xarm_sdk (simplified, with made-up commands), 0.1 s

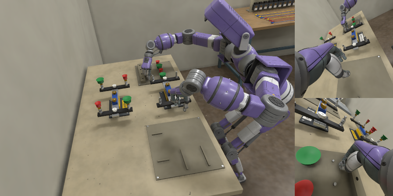R 592 -339 27, 3 4 -100, 50 86 5, 4, tips 15 34 124, 15 61 125, 7 44 68, -10 40 59. L 506 247 196, 0 0 -100, -38 93 0, 42, tips 15 -18 124, 24 -75 126, 6 -75 125, -10 -40 66. Base. Camera 706 982 825, -5 -80 -60, -99 13 -9
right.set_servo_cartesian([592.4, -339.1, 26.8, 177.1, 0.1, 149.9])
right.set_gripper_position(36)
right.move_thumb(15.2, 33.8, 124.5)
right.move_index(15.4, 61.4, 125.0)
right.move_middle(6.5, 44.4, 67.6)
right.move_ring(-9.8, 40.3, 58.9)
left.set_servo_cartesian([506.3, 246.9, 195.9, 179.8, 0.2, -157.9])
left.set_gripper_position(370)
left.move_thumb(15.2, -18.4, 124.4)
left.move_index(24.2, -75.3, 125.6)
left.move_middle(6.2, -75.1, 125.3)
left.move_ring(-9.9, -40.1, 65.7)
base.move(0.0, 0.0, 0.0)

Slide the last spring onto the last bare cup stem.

right.set_servo_cartesian([579.0, -328.0, 53.2, 177.1, 0.1, 149.9])
right.set_gripper_position(0)
right.move_thumb(16.0, 43.3, 121.8)
right.move_index(16.3, 53.7, 122.6)
right.move_middle(6.5, 44.3, 66.5)
right.move_ring(-9.8, 41.3, 57.2)
left.set_servo_cartesian([506.1, 247.0, 196.0, 179.8, 0.2, -157.9])
left.set_gripper_position(368)
left.move_thumb(15.1, -18.6, 124.3)
left.move_index(24.2, -75.2, 125.6)
left.move_middle(6.1, -74.9, 125.4)
left.move_ring(-9.9, -39.9, 65.7)
base.move(-0.2, 0.1, 0.0)
